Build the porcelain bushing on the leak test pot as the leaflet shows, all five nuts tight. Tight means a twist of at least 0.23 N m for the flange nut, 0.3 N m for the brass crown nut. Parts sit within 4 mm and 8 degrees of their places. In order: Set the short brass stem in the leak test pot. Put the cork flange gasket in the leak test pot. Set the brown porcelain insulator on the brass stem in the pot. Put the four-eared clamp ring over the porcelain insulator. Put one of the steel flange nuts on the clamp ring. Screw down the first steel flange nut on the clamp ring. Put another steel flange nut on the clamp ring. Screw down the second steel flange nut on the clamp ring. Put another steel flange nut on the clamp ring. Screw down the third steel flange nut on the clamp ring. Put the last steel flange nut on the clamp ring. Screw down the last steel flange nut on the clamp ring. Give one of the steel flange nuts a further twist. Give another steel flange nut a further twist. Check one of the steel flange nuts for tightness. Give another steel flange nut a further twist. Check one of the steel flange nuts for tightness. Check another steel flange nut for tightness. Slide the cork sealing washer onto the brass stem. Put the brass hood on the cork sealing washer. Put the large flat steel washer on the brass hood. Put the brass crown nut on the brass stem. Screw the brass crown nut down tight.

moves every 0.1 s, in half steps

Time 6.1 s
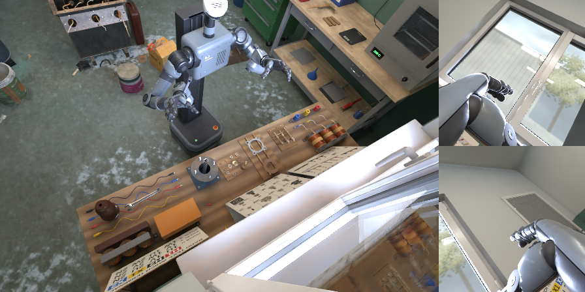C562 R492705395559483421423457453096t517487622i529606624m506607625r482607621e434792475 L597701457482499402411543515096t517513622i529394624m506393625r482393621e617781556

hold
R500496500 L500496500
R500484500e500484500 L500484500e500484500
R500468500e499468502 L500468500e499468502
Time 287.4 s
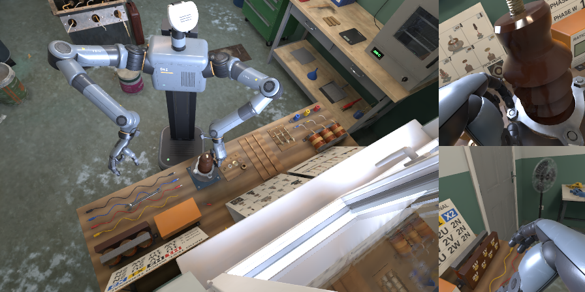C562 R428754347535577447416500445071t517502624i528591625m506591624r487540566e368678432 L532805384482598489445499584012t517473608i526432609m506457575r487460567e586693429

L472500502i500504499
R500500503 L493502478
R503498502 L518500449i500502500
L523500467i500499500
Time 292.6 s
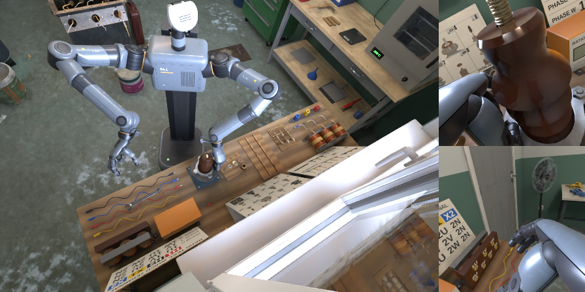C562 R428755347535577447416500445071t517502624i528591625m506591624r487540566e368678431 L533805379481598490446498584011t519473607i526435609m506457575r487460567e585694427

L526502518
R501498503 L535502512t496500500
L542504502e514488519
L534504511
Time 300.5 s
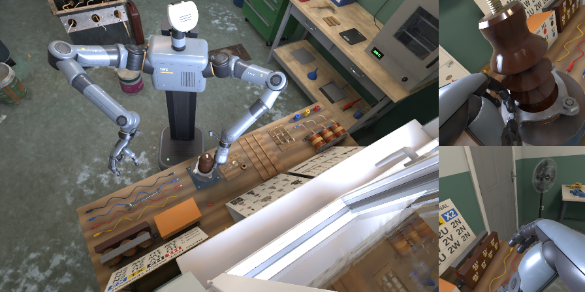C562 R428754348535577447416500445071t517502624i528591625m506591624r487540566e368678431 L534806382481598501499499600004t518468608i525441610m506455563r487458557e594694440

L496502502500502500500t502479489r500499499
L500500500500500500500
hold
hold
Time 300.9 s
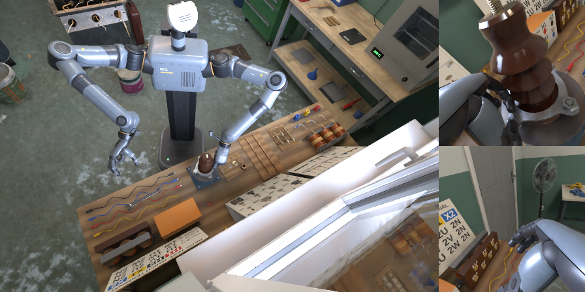C562 R428754348535577447416500445071t517502624i528591625m506591624r487540566e368678431 L534806382481598501499498600004t518468608i525441610m506455563r486457556e594694440

hold
L497500501500496500500t501482490i498519487
L496502502500492500500t500492497i499508496
L496502502500490500500t501500500i500499500
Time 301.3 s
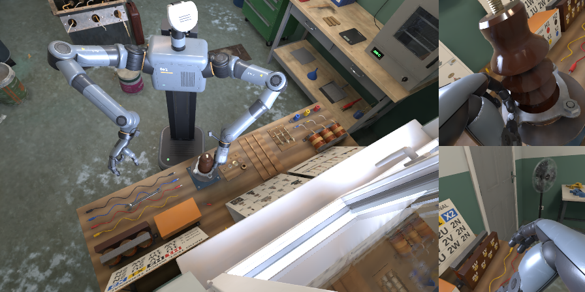C562 R428754348535577447416500445071t517502624i528591625m506591624r487540566e368678431 L534806382481598500494499600004t517468608i525441610m506455563r486457556e594695440

L496502502500488500500t501501500
L497502501500488500500t500502500i500498500
L500502500500490500500t500503500i500497500
Lt500506501i501495500m500500501r500500501
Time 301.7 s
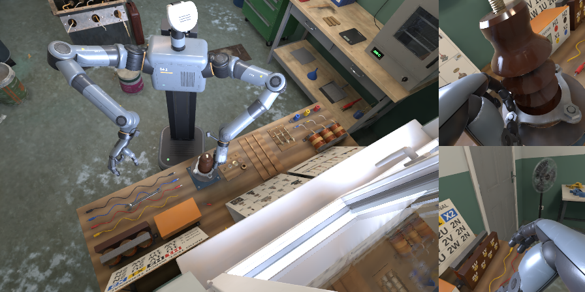C562 R428754348535577447416500445071t517502624i528591625m506591624r487540566e368678431 L534806382481598499486498599008t518471608i525438610m506455563r486457556e594696440

L500500500t500505500i500494499m500501505r500501505
Lt500502500i500497500m500500506
Lt500499500i500499500m500500506r500501505
Lm500500506r500501505
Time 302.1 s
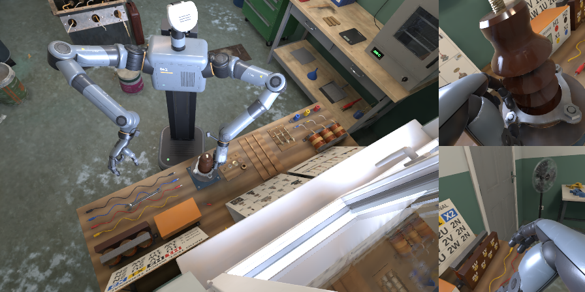C562 R428754348535577447416500445071t517502624i528591625m506591624r487540566e368678431 L534806382481598499486498599012t518474608i526434609m506456570r487458562e594696440

Lm500500505r500501505
L500498500m500500504r500501504
L502486504500496500500
L506474509500490500500
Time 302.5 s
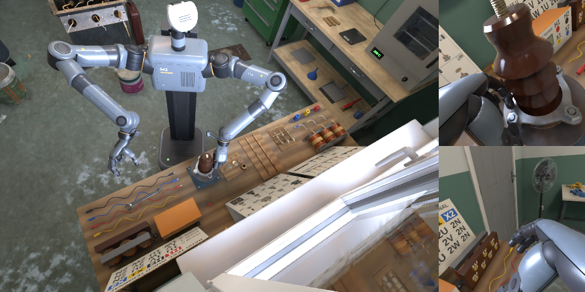C562 R428755347535577447416500445071t517502624i528591625m506591624r487540566e368678431 L534804383481598498484498599012t518473608i526434609m506456575r487460566e594696441

L504476515500480500500
L500486522500470500500
L498494523498466499500
L498496520498464499500
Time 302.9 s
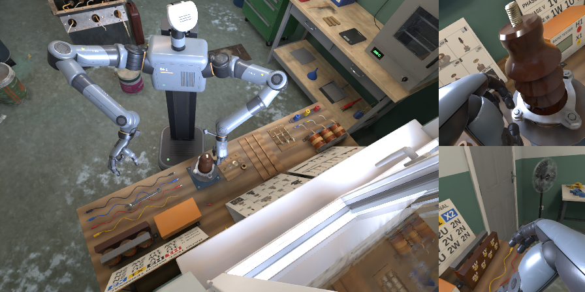C562 R428754348535577447416500445071t517502624i528591625m506591624r487540566e368678431 L534801387482598494463499593011t518473608i526434609m506456575r487460567e595696442

L496496519500464500500
L492496519500464500500
L490498518501464498500
L490498515501464498500e479514461
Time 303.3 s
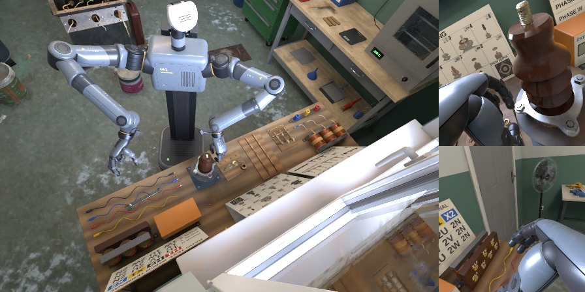C562 R428754348535577447416500445071t517502624i528591625m506591624r487540566e368678431 L533800391484598489439499579011t518473608i526434609m506456575r487460567e593699437

L488500514500464500500e475514458
L485500511500464500500
L483500510501464498500
L484500509501466498500
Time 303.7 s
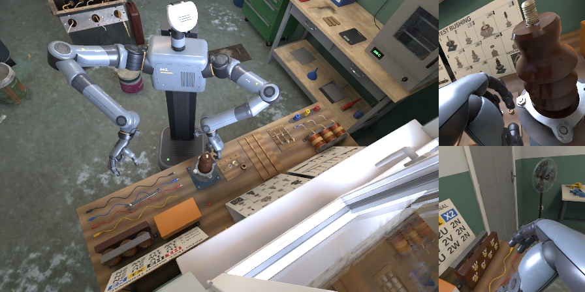C562 R428754348535577447416500445071t517502624i528591625m506591624r487540566e368678431 L530800393488598485420499559011t518473608i526434609m506456575r487460567e588703428

L483500507500464500500
L481500506500464500500
L479500505500464500500
L479500505500464500500
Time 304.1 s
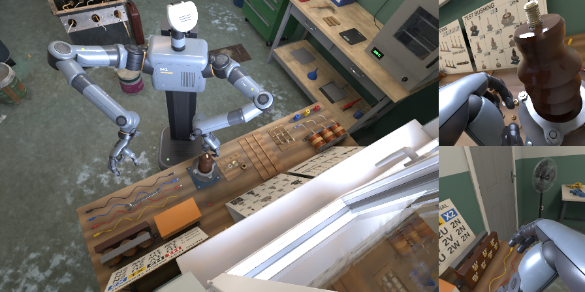C562 R428754348535577447416500445071t517502624i528591625m506591624r487540566e368678431 L526800394492598482406499535011t518473608i526434609m506456575r487460567e581709421

L481500506501466498500
L481500506501466498500
L482500505500464500500
L481502503500464500500
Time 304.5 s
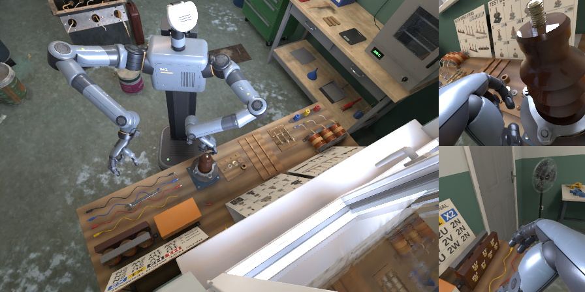C562 R428754348535577447416500445071t517502624i528591625m506591624r487540566e368678431 L522800395498598481400499509011t518473608i526434609m506456575r487460567e575715416

L482502502500464500500e469510478
L482502502500464500500e467500477
L482500497500466500500e466496479
L483502496500466500500e465496480
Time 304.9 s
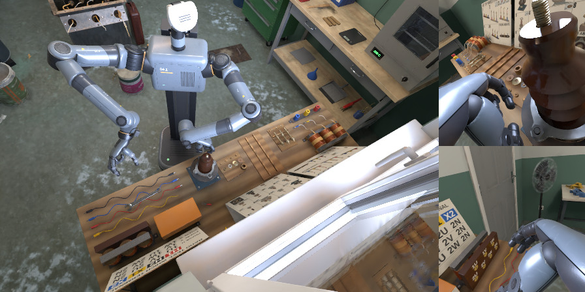C562 R428754347535577447416500445071t517502624i528591625m506591624r487540566e368678431 L518801395503598481402499482011t518473608i526434609m506456575r487460567e568716412

L483504493500464500500e467496482
L484504491500464500500e468492483
L484504489500464500500e471492485
L484504484500464500500e475492487
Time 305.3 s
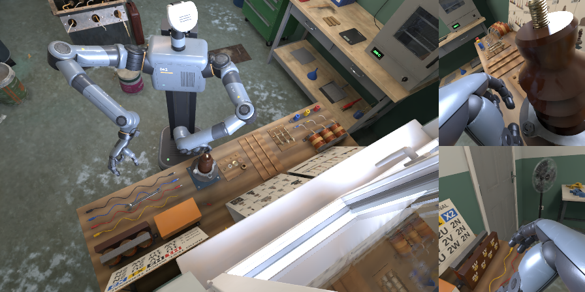C562 R428754348535577447416500445071t517502624i528591625m506591624r487540566e368678431 L515801393508598482410500456011t518473608i526434609m506456575r487460567e561715408

L487506484502464501500
L487504484500466500500
L489504485500472500500
L491504489499478502500
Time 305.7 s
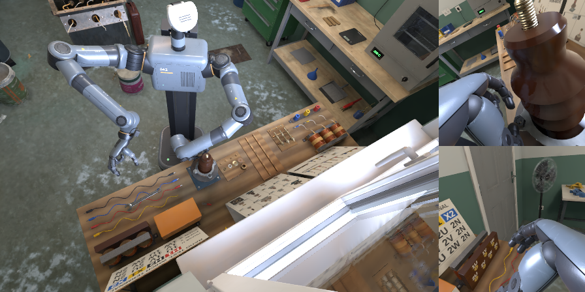C562 R428754347535577447416500445071t517502624i528591625m506591624r487540566e368678431 L512803390512598485423500436011t518473608i526434609m506456575r487460567e557717406

L496502495499486502500
L498500499
hold
hold
L501508498500498500500
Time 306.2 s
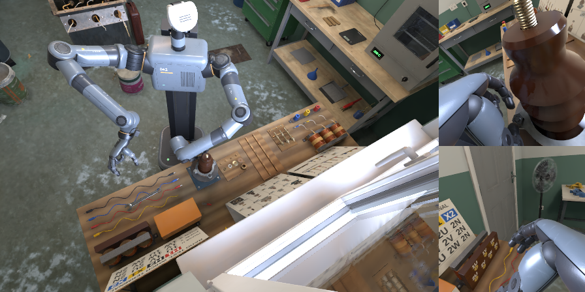C562 R428754348535577447416500445071t517502624i528591625m506591624r487540566e368678431 L512803389512598485426499433011t518473608i526434609m506456575r487460567e557718406

L504514498
L504516498500496500500
L504514498500496500500
hold
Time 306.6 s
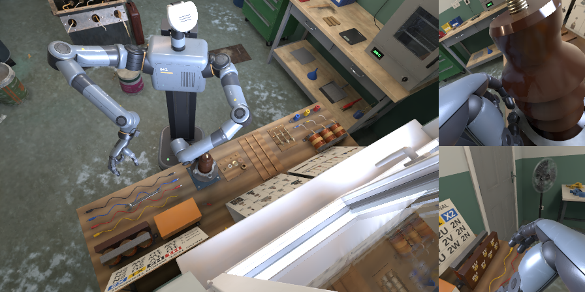C562 R428754347535577447416500445071t517502624i528591625m506591624r487540566e368678431 L513806389513598486428499431011t518473608i526434609m506456575r487460567e556720406

hold
L500500500t500498500i500503500
Lt500496500i500505500
Li500505500
